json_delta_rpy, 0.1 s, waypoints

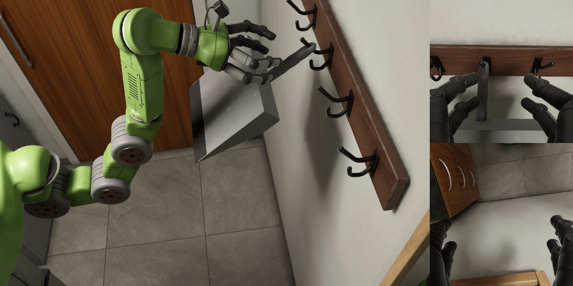R 675 -260 1200, 0 0 -100, 11 99 0, 126, tips 18 -74 147, 18 74 147, -18 74 147, -18 -74 147. L 669 211 1706, 92 0 -38, -1 -100 -1, 58, tips 18 37 147, 18 -37 147, -18 -37 147, -18 37 147. Camera 560 -407 2248, -2 61 -79, 99 -9 -10

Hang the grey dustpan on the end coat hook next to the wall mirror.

{"right": {"position": {"x": 0.8, "y": 0.9, "z": 0.1}, "rotation": {"roll": -0.1, "pitch": 0.0, "yaw": 0.6}}, "left": {"position": {"x": 17.2, "y": 42.2, "z": -15.5}, "rotation": {"roll": 0.0, "pitch": 0.0, "yaw": 0.1}, "thumb": {"thumb_x": 0.0, "thumb_y": 0.9, "thumb_z": 0.1}, "index": {"index_x": 0.0, "index_y": 0.5, "index_z": 0.2}, "middle": {"middle_x": 0.0, "middle_y": 0.5, "middle_z": 0.2}, "ring": {"ring_x": 0.0, "ring_y": -0.1, "ring_z": 0.3}}}
